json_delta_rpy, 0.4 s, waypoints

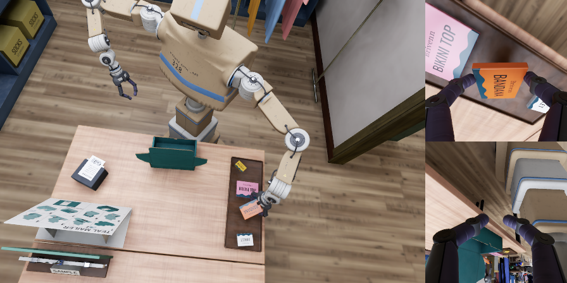R 241 -267 140, 0 50 -87, -100 0 0, 19, tips 0 -18 146, 0 17 147. L 284 626 82, 6 -3 -100, 43 90 0, 66, tips 0 47 146, 0 -36 146. Base. Camera 695 466 1303, -41 -17 -90, -60 79 13

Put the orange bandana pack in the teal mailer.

{"right": {"position": {"x": 0.6, "y": 0.5, "z": 0.1}, "thumb": {"thumb_x": 0.0, "thumb_y": 0.4, "thumb_z": -0.8}, "index": {"index_x": 0.0, "index_y": 0.4, "index_z": 0.1}}, "left": {"position": {"x": 0.3, "y": 0.3, "z": -0.4}, "grip": 0.41, "thumb": {"thumb_x": 0.0, "thumb_y": -10.7, "thumb_z": -0.7}, "index": {"index_x": 0.0, "index_y": 16.9, "index_z": -3.0}}, "base": {"forward": 37.5, "left": -76.0, "turn_left": 12.5}}
